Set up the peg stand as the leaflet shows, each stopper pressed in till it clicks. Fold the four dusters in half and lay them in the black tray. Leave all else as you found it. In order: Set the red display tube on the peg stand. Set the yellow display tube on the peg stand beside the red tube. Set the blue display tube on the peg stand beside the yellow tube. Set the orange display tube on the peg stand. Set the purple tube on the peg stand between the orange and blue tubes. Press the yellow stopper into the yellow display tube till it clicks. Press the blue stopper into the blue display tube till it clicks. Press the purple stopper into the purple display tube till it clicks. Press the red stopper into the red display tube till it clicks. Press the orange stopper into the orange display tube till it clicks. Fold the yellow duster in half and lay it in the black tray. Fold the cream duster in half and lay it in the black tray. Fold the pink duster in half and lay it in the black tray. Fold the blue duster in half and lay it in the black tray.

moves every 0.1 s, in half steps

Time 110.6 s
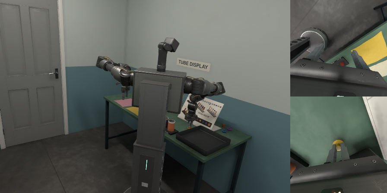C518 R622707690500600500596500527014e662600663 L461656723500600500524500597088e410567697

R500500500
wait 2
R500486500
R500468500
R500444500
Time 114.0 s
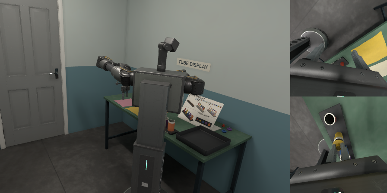C518 R537677715500600500586500551014e587583689 L461656723500600500524500597088e410567697

R500500500
R503504499
R503508499
R503510499
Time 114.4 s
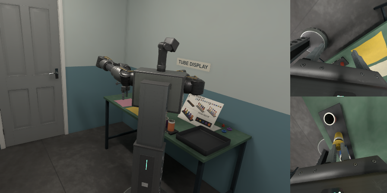C518 R537678715500600500586500551014e587584689 L461656723500600500524500597088e410567697

R502510501
R501510498
R501510498
R501510498
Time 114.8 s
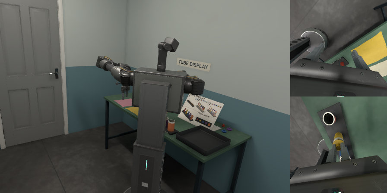C518 R537680714500600500586500551014e587585689 L461656723500600500524500597088e410567697

R500510500
R500508500
R500508500
R500510500
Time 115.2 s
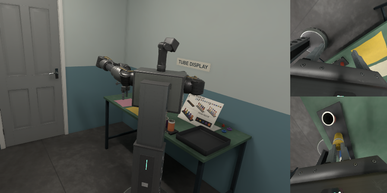C518 R537681714500600500586500551014e587587689 L461656723500600500524500597088e410567697

R500510500
R500500500
hold
hold
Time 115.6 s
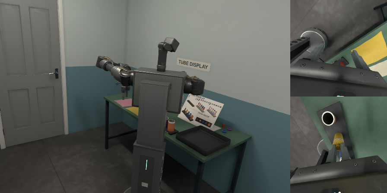C518 R537682714500600500586500551014e586587689 L461656723500600500524500597088e410567697

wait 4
R500504500
R500510500
R500514500
R500518500
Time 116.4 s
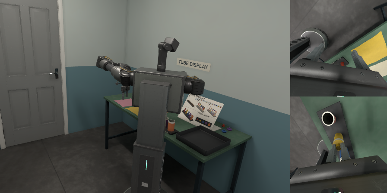C518 R537682714500600501586500551014e586587689 L461655723500600500524500597088e410567697

R500520500
R500520500
R500522500
hold
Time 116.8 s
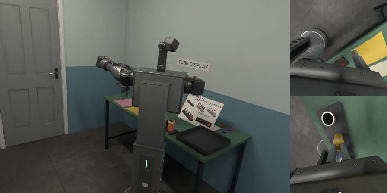C518 R537682714500600501586499551014e586587689 L461655722500600500524500597088e410567697

R500522500
R500522500
hold
R500524500
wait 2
R500502504
hold
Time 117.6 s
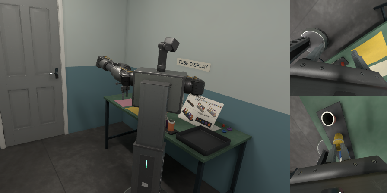C518 R537682714500600501586500551014e586588689 L461656722500600500524500597088e410567697

hold
hold
hold
R500500500500500500500
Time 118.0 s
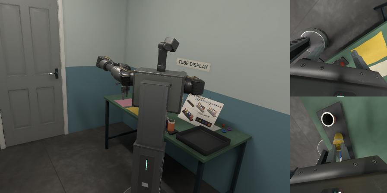C518 R537682715500600500586500551014e586588689 L461655723500600500524500597088e410567696

hold
hold
hold
R501502498500500500521
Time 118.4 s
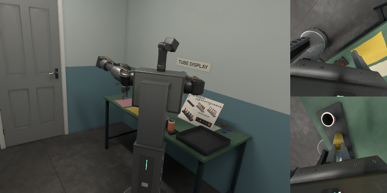C518 R537682715500600500586500551014e586587689 L461656723500600500524500597088e410567697

R501512498
R502522496
hold
R500522496
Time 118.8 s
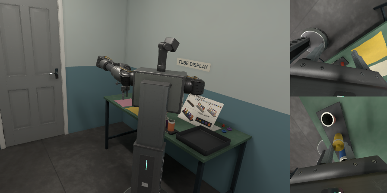C518 R537682715500600501586500551033e586588689 L461655722500600500524500597088e410567697

hold
hold
hold
R500506496498498499506
R502488496
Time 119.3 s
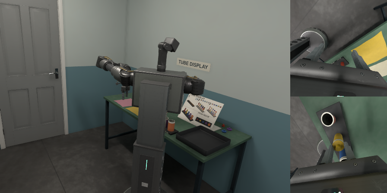C518 R537682715500600500586500551039e586588689 L461656722500600500524500597088e410567697

R505462498
R513438499502502501500
R536444491504506502500
R563464485507510503500
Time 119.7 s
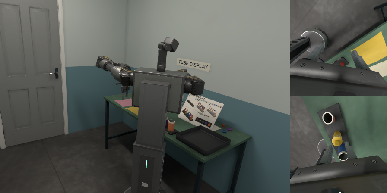C518 R539675714500600501586499551039e591581689 L460656723500600500524500597088e410567697

R589486483509512504500
R600500483510514506500
R605506480510514506500
R602506477511514505500
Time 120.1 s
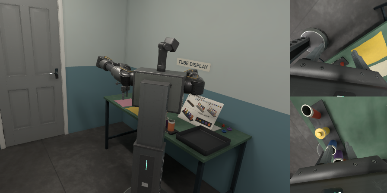C518 R556672711497600507590499543039e614581688 L461656723500600500524500597088e410567696

R600504476512514503500
R602506477511516505500
R604506478511516505500e609502460
R606506479509514504500e606502453
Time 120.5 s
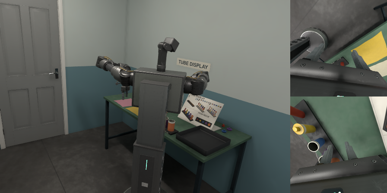C518 R578673706495598517594499533039e636581682 L460656723500600500524500597088e410567697

R606506479509514504500e601500448
R602506477511514505500
R600502476511514505500
R600504472511514505500
